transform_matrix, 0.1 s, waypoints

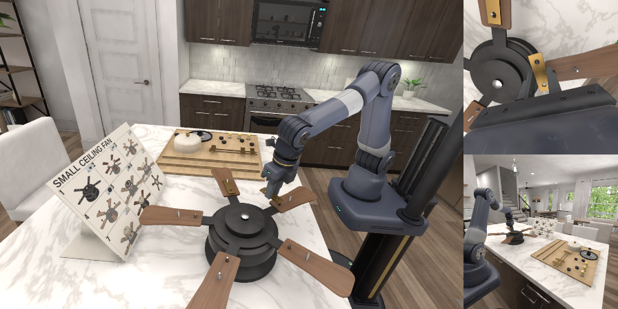R 501 253 171, 9 -11 -99, -74 -67 0, 25. Base. Camera 639 844 614, 0 -88 -47, -100 -4 7
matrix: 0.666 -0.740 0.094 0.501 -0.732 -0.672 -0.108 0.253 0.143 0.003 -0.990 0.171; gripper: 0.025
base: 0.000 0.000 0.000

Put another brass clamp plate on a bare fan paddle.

matrix: 0.744 -0.660 0.106 0.471 -0.652 -0.752 -0.100 0.341 0.146 0.005 -0.989 0.171; gripper: 0.017
